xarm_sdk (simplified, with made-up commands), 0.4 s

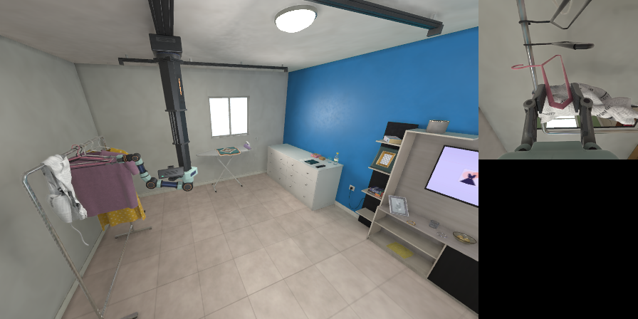R 377 -541 1436, 62 -79 0, 0 0 -100, 44. Base. Camera 1303 1029 1938, -89 -29 -36, -30 95 -2
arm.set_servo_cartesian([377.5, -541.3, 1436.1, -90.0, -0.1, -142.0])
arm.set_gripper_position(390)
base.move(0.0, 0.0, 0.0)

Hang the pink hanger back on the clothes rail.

arm.set_servo_cartesian([397.8, -565.5, 1431.0, -89.6, -0.1, -142.1])
arm.set_gripper_position(311)
base.move(-0.2, 0.2, 0.0)
